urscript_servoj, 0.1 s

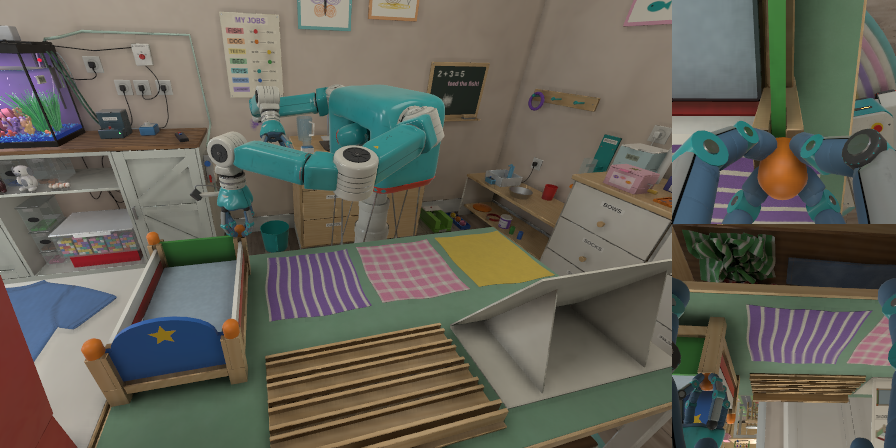R joints 75 39 -52 115 -96 74 140, 395 7 226, 7 55 -83, -62 67 39, 126, tips 0 -73 123, 72 0 123, 0 72 123, -72 0 123. L joints 73 44 -56 75 -102 96 -15, 562 238 131, 2 0 -100, 54 -84 1, 16, tips 0 14 122, 15 0 121, 0 -16 122, -15 0 121. Torso joints 393. Base. Camera 630 955 546, -38 -78 -50, -91 42 3
servoj([1.3055, 0.6728, -0.9111, 2.0023, -1.6689, 1.2879, 2.4503]) # right
rq_move(0) # right
set_thumb([0.000, -0.073, 0.123]) # right
set_index([0.072, 0.000, 0.123]) # right
set_middle([0.000, 0.072, 0.123]) # right
set_ring([-0.072, 0.000, 0.123]) # right
servoj([1.2686, 0.7594, -0.9749, 1.3010, -1.7819, 1.6766, -0.2587]) # left
rq_move(222) # left
set_thumb([0.000, 0.014, 0.122]) # left
set_index([0.015, 0.000, 0.121]) # left
set_middle([0.000, -0.016, 0.122]) # left
set_ring([-0.015, 0.000, 0.121]) # left
set_torso([0.393])
set_base([0.000, 0.000, 0.0000])

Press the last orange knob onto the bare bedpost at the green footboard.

servoj([1.3072, 0.6716, -0.9105, 1.9972, -1.6662, 1.2888, 2.4472]) # right
servoj([1.2577, 0.7528, -0.9831, 1.2952, -1.7832, 1.6684, -0.2617]) # left
rq_move(252) # left
set_thumb([0.000, -0.020, 0.092]) # left
set_index([-0.027, 0.000, 0.077]) # left
set_middle([0.000, 0.029, 0.075]) # left
set_ring([0.028, 0.000, 0.076]) # left
set_base([0.000, 0.000, -0.0004])
